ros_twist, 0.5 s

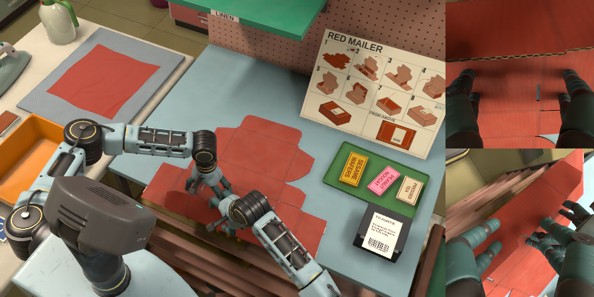R 424 -10 891, 23 48 -85, 38 76 53, 52, tips 19 -34 131, 19 34 131, -19 34 131, -19 -35 131. L 498 83 835, 1 0 -100, 0 100 0, 112, tips 19 65 132, 19 -67 131, -19 -67 131, -19 66 131. Base. Camera -117 -341 2011, 52 31 -79, 48 -88 -3

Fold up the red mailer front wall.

right_twist: {linear: {x: -0.061, y: -0.037, z: 0.029}, angular: {x: 0.10, y: -0.04, z: 0.10}}
right_gripper: {position: 0.051}
right_thumb: {thumb_x: 0.000, thumb_y: 0.000, thumb_z: 0.000}
right_index: {index_x: 0.000, index_y: 0.000, index_z: 0.000}
right_middle: {middle_x: 0.000, middle_y: 0.000, middle_z: 0.000}
right_ring: {ring_x: 0.000, ring_y: 0.002, ring_z: -0.001}
left_twist: {linear: {x: 0.001, y: 0.000, z: -0.001}, angular: {x: 0.00, y: 0.00, z: 0.00}}
left_gripper: {position: 0.100}
left_thumb: {thumb_x: -0.002, thumb_y: 0.000, thumb_z: 0.000}
left_index: {index_x: 0.000, index_y: 0.000, index_z: 0.000}
left_middle: {middle_x: 0.000, middle_y: 0.002, middle_z: 0.000}
left_ring: {ring_x: 0.000, ring_y: 0.000, ring_z: 0.000}
cmd_vel: {linear: {x: 0.000, y: 0.000}, angular: {z: 0.000}}
